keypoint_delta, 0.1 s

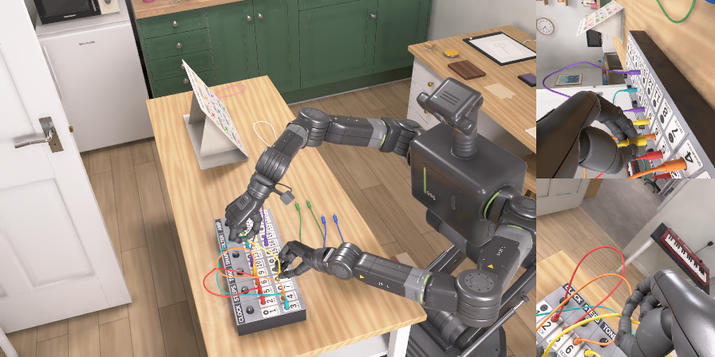R -121 976 952, 1 100 0, -88 1 -48, 0, tips 18 39 107, 19 52 108, 7 45 62, -10 43 56, -22 42 51. L -34 1091 939, -76 64 -10, 22 11 -97, 4, tips 16 -36 124, 24 -55 125, 6 -55 125, -10 -43 56, -22 -42 51. Base. Camera 1213, -4 63 78, 100 6 0

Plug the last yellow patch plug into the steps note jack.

R499514501502499500494499496t503521485i504481485m500499501r499499500l501500500 L499514501497496502499497494t501487496i499506498m499507497r500500500l501501501 B500500500
